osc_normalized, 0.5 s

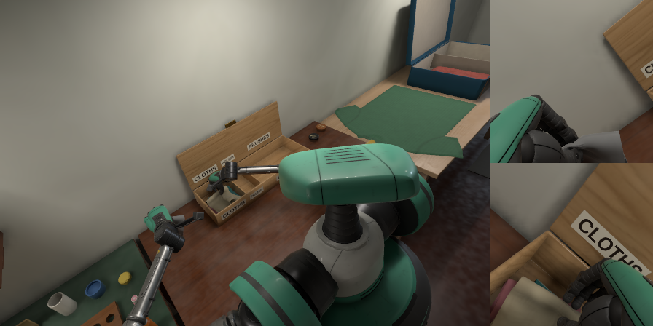R 674 -18 854, 9 1 -100, 99 10 9, 17, tips 15 31 124, 21 63 125, 4 63 125, -13 63 122, -28 65 109. L 555 253 1006, 46 -3 -89, -88 6 -47, 0, tips 14 -38 125, 18 -54 126, 3 -52 126, -12 -47 121, -27 -88 110. Base. Camera -99 291 1692, 65 -40 -65, -63 -76 -15

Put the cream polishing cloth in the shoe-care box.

[0.046, -0.078, 0.003, 0.014, -0.168, -0.043, 0.65, 0.000, 0.000, 0.000, 0.000, 0.000, 0.000, 0.000, 0.000, 0.000, 0.000, 0.000, 0.000, 0.000, 0.000, 0.000, 0.000, 0.000, 0.000, 0.000, 0.000, 0.000, 1.00, 0.000, 0.000, 0.000, 0.000, 0.000, 0.000, 0.000, 0.000, 0.000, 0.000, 0.000, 0.000, 0.000, 0.000, 0.000, 0.000, 0.000, 0.000]
